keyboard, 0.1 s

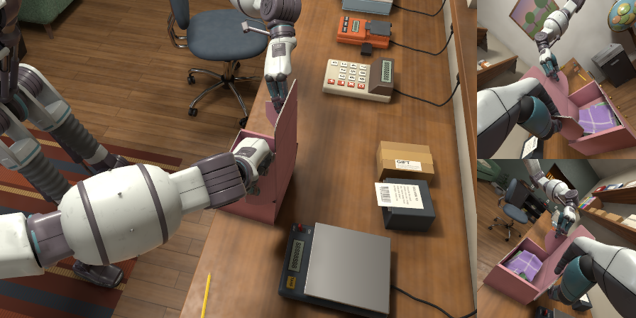R 48 770 621, 27 95 18, 35 -27 90, 17, tips 22 31 154, 23 82 155, 8 55 96. L 112 765 863, 16 94 -28, 11 27 96, 0, tips 20 -47 152, 25 -67 153, 9 -56 78. Base. Camera 1743, 0 75 66, 100 0 0

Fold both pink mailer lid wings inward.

R> x3 middle 0 0 -1
